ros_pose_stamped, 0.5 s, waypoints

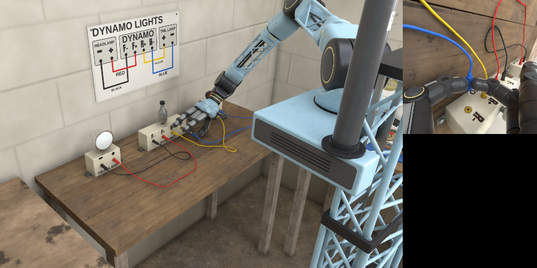R 721 -12 886, -3 71 -70, -10 69 71, 3, tips 0 -15 157, 30 102 174, 0 11 160, -30 94 176. Base. Camera -369 865 1692, 66 -56 -50, -64 -77 3
pose: {position: {x: 0.7209, y: -0.0117, z: 0.8864}, orientation: {x: -0.051, y: 0.920, z: 0.388, w: 0.006}}
gripper: {position: 0.0029}
thumb: {thumb_x: 0.0000, thumb_y: -0.0151, thumb_z: 0.1569}
index: {index_x: 0.0303, index_y: 0.1023, index_z: 0.1738}
middle: {middle_x: 0.0000, middle_y: 0.0111, middle_z: 0.1599}
ring: {ring_x: -0.0303, ring_y: 0.0940, ring_z: 0.1765}
base: {forward: 0.0000, left: 0.0000, turn_left: 0.000}

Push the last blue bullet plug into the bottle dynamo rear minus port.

pose: {position: {x: 0.6877, y: -0.0161, z: 0.8861}, orientation: {x: -0.052, y: 0.920, z: 0.389, w: 0.004}}
gripper: {position: 0.0000}
thumb: {thumb_x: 0.0000, thumb_y: -0.0081, thumb_z: 0.1529}
index: {index_x: 0.0303, index_y: 0.1060, index_z: 0.1710}
middle: {middle_x: 0.0000, middle_y: -0.0024, middle_z: 0.1519}
ring: {ring_x: -0.0303, ring_y: 0.0932, ring_z: 0.1772}
base: {forward: -0.0001, left: 0.0000, turn_left: 0.000}
